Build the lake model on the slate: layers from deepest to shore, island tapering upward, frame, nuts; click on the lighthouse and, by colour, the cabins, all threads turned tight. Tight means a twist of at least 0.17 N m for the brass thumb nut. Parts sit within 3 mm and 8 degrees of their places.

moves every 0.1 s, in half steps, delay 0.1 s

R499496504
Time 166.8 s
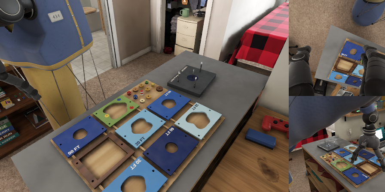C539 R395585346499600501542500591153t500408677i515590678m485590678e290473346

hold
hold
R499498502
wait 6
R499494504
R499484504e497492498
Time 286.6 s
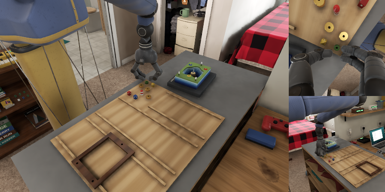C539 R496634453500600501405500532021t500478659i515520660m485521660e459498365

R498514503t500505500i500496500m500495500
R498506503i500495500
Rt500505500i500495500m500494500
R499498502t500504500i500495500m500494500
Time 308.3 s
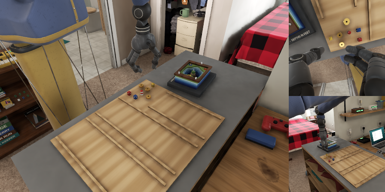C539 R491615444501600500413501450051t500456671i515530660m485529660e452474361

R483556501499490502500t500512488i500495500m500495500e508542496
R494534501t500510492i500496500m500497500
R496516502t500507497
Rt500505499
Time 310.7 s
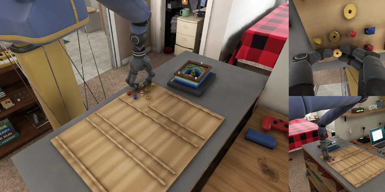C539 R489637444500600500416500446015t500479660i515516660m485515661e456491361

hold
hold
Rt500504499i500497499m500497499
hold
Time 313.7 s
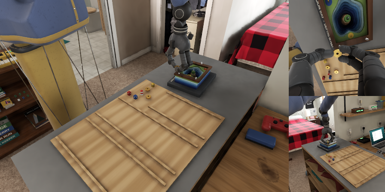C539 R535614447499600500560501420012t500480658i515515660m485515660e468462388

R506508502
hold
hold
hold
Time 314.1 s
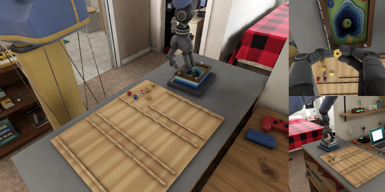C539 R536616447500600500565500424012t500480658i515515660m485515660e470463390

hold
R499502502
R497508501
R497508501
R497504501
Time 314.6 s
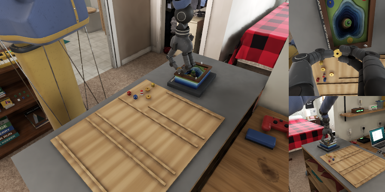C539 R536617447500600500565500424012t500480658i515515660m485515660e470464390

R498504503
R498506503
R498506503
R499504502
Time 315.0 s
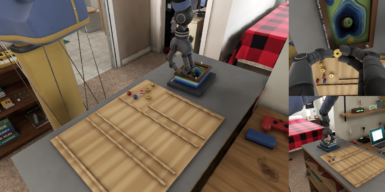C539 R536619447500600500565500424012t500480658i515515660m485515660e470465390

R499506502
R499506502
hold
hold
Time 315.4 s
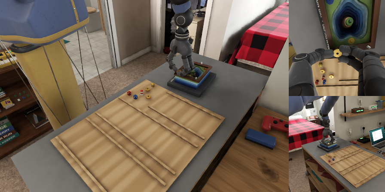C539 R536620447500600500565500424012t500480658i515515660m485514659e471466390

R498498503500542500500i500495497m500498499
R499498504500586500500t500507497i500493496m500496499e498538477
R501500503500600500500t500508496i500492496m500495498
R501498503500604500500m500494498
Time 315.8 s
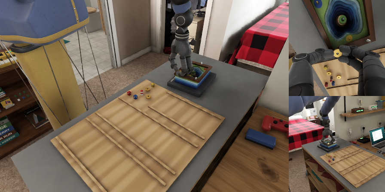C539 R536621447500600500529500404012t500481658i515515660m485514660e470472386

R501498503500602500500
R501498503500604500500
R501498503500602500500e498544482
R502498501500600500500
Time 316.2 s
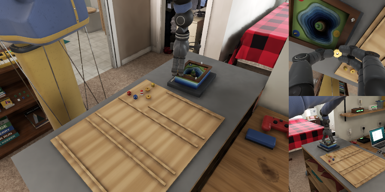C539 R537621447500600500461500408011t500481658i515514660m485514660e469480382

R500498500500598500500
R500498500500598500500
R500500500500598500500e496536488
R500500500500596500500
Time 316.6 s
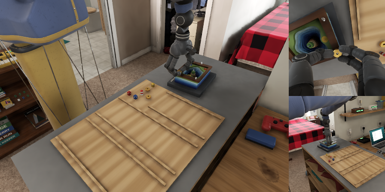C539 R537621447500600500405500468011t500481658i515514660m485514660e467490377

R500498500500598500500
R498498499500598500500
R498500499500598500500
R498500499502598501500e495532489
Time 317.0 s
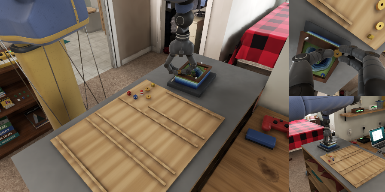C539 R537621447500600500405500533011t500481658i515514660m485514660e466496374

R497498498502598501500
R497500498500596500500
R497500498499598502500
R496500499499598502500
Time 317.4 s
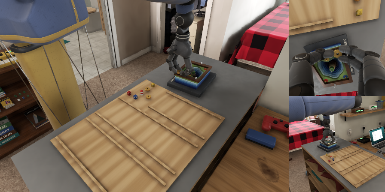C539 R537621447500600500452500588011t500481658i515514660m485514660e465503372

R496500499500598500500e494530494
R496500499500598500500
R496500499500596500500
R496500499500594500500
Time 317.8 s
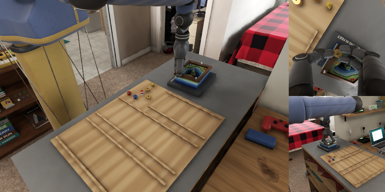C539 R537621447500600500525500597011t500482658i515515660m485515660e464510371

R496500499500594500500e495522497
R496500502502592501500
R496500502500590500500e501510503
R497500501500588500500e502490501
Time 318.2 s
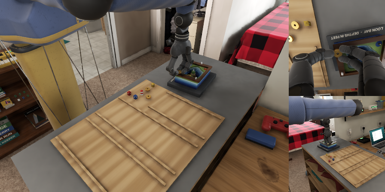C539 R536621447500600500583500556011t500482658i515515660m485515660e463515371

R497500501500588500500
R497500501502590501500e497518498
R497500501502588501500t500505498i500493497
R497500501500556500500t500502499i500497499m500498499
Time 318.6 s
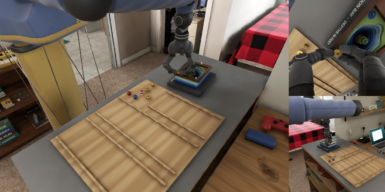C539 R536621447500600500600500491011t500482658i515515660m485514660e463516371

R497500501500520500500t500499500i500501500m500501500
Rt500498500i500502500m500503500
Rt500497500i500503500m500504500
Rt500496500i500504500m500504500
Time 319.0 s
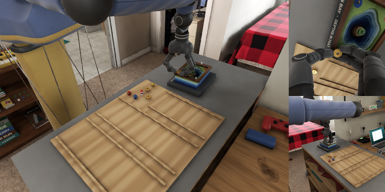C539 R536621447500600500594500466015t500479658i515517660m485516660e463518371

Rt500496500i500506500m500506500
Rt500498500i500505500
Ri500504500
Ri500501500
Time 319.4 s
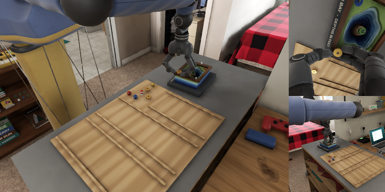C539 R536621447500600500594500466024t500476658i515523660m485522660e463518371

Ri500499500
hold
hold
R499498504500460500500
R499498504498420499500
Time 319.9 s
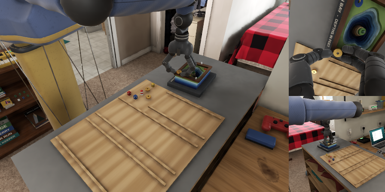C539 R536621447500600500596500471025t500475658i515523660m485523660e463518371

R501496503498408499500e505476503
R499496502500408500500
R500496500500408500500e507472504
R500498500500408500500
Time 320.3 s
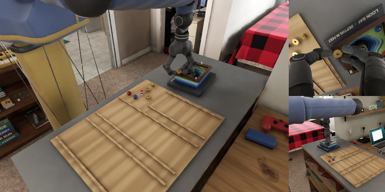C539 R536621447500600500592500539025t500475658i515523660m485523660e464513371

R499498502498406499500
R501496503498406499500
R501496503500402500500e507472507
R501498503500402500500
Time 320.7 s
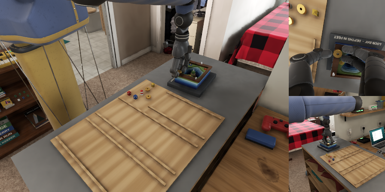C539 R537621447500600500543500590025t500475658i515523660m485523660e465507372

R502498501498402499500
R501498503500402500500e506472509
R502494504500402500500
R501496503498402499500
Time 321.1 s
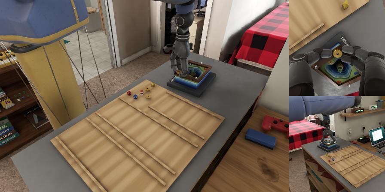C539 R537621447500600500469500595025t500475658i515523660m485523660e466500374

R501496503498404499500e507470512
R499498504500402500500
R498498506500402500500e508464517
R499498504500404500500
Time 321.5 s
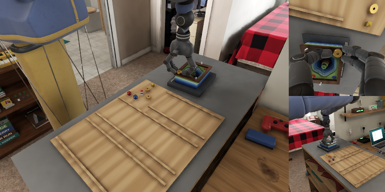C539 R537621447500600500413500549025t500475658i515523660m485523660e467492376

R499494504500402500500
R498496503498402499500
R499498504499402497500e507466519
R499498504500402500500
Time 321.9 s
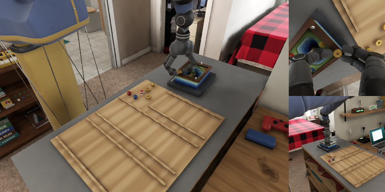C539 R537621447500600500406500467025t500475658i515523660m485523660e469482381

R499496504500400500500
R497496505500398500500e507462526
R498496503500398500500
R495496504500398500500
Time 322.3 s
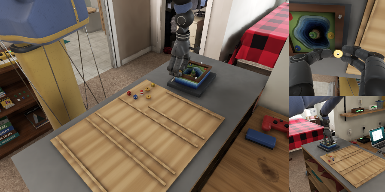C539 R537621448500600500447500415025t500475658i515523660m485523660e470475385

R496498502498398499500
R498496503499398497500e507462533
R498496503500398500500
R496496502500398500500
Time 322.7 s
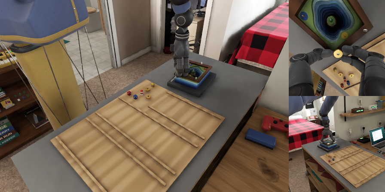C539 R537621448500600500522500402025t500475658i515523660m485523660e471466392

R496498502500398500500
R499496502500406500500t500504500i500496500m500496500e508466543
R499496502500442500500t500505500i500495500m500495500
Ri500495500m500495500
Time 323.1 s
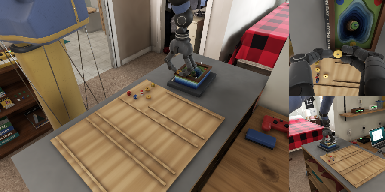C539 R536620447500600500581500441021t500478658i515521660m485521660e473456401

R499498502500498500500t500503500i500495500m500499500
Rt500498500i500495500m500501500
Ri500495500
Ri500495500
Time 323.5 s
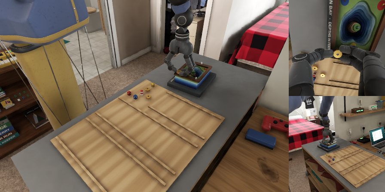C539 R536621447500600500583500444016t500479658i515515660m485520660e473455402

R498498503t500503499i500499499m500497499
Rt500506498i500498498m500495498
Rt500504498i500499498m500496498
Rt500504499i500497499m500496499
Ri500496498m500495498
Rt500505498
hold
Rt500505498i500495498m500494498
R499498502500508500500
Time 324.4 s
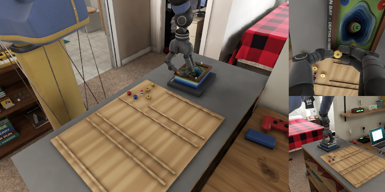C539 R536621448500600500583500444013t500481658i515513660m485519660e473455402

R499498502500544500500t500505498
R499498502500584500500
R499498502500602500500t500506497m500494497
R499498502500604500500t500507497i500495497m500493497
